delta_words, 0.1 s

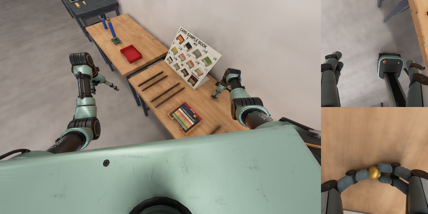R 447 746 476, 0 100 0, -60 1 -80, 14, tips 0 -18 128, 12 13 130, -12 13 130. L -364 587 409, 0 100 0, 99 0 12, 126, tips 0 75 145, 12 -74 147, -12 -74 147. Base. Camera 1609, 0 90 44, 100 0 0

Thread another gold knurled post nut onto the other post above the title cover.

R left 4 up 19 near 2 ccw 1 close 14t500504499i500496499m500496499 L right 0 B500500500
